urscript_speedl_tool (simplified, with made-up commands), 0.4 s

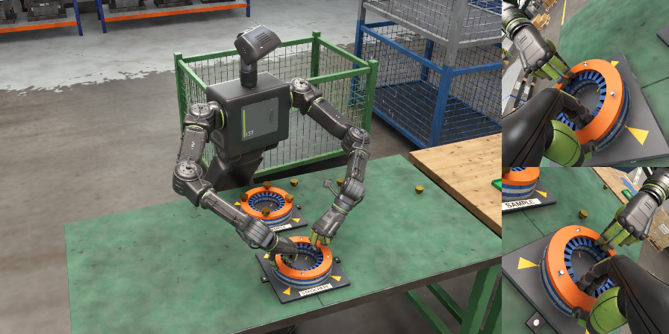R 86 1146 1235, 2 100 -1, 82 -1 57, 22, tips 16 27 123, 24 63 125, 6 65 125, -10 43 56, -22 42 50. L 223 1146 1331, -1 100 -2, 83 2 56, 22, tips 15 -27 123, 23 -66 126, 5 -64 125, -10 -43 56, -22 -41 51. Base. Camera 1217, -1 53 85, 100 1 0

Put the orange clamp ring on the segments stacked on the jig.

right: speedl(in_tool([-0.001, 0.000, 0.005, 0.00, 0.00, 0.00]), a=5)
right: rq_move(234)
right: set_thumb([0.000, 0.000, 0.000])
right: set_index([0.000, 0.000, 0.000])
right: set_middle([0.000, 0.000, 0.000])
right: set_ring([0.000, 0.000, 0.000])
right: set_little([0.000, 0.000, 0.000])
left: speedl(in_tool([0.002, -0.004, 0.004, 0.00, 0.00, 0.00]), a=5)
left: rq_move(235)
left: set_thumb([0.000, 0.000, 0.000])
left: set_index([0.000, 0.000, 0.000])
left: set_middle([0.000, 0.000, 0.000])
left: set_ring([0.000, 0.000, 0.000])
left: set_little([0.000, 0.000, 0.000])
set_base([0.000, 0.000, 0.000])
